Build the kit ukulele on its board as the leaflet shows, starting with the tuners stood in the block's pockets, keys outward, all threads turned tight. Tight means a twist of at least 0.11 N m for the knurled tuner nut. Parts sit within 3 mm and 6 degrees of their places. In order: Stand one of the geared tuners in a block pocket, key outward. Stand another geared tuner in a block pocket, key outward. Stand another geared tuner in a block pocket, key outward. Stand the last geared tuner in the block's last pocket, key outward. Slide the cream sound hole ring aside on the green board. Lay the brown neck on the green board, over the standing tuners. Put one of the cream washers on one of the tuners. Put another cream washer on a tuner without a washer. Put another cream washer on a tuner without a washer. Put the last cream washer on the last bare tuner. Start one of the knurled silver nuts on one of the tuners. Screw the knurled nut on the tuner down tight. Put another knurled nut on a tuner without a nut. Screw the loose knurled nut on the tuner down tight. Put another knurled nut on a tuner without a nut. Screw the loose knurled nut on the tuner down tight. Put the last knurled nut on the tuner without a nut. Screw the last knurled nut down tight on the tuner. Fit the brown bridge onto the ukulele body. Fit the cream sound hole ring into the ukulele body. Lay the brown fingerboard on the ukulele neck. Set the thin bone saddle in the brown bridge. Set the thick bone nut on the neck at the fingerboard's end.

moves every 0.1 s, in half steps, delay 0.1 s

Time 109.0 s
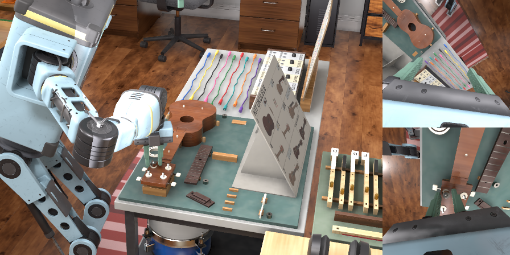C530 R474750636500600499597500526026e444688566 L488668768500600500461500592110e452644828

R500500500500382500500
R500502500500382500500
R500500500500382500500e504488500
R500500500500382500500
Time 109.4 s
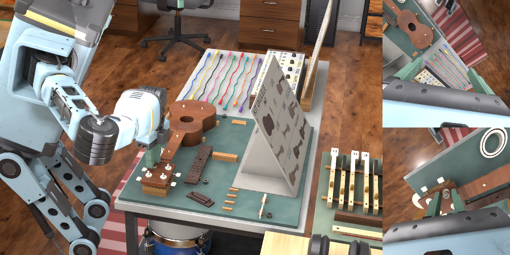C530 R474750636500600500541501591026e444686565 L488668768500600500461500592110e452643828

R500500500500380500500
R500500500500382500500
R500500500500382500500
R500500500500390500500e505490503
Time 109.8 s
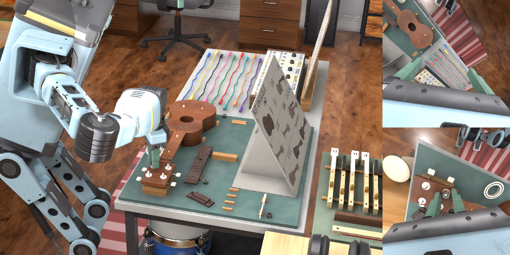C530 R474750636499600500456500590026e445684565 L488668768500600500461500592110e452644828

R500500500500430500500
R500500500498474499500
R500500500
R500500500500500500500
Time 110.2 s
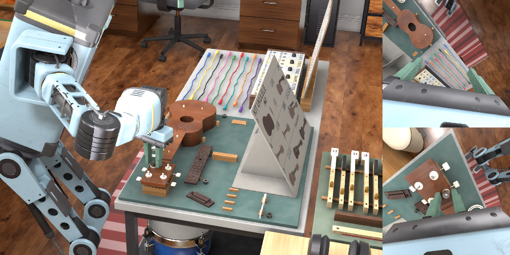C530 R474750636499600499416500555026e445683566 L488668768500600500461500592110e452644828

hold
hold
R500500500500500500474
hold
hold
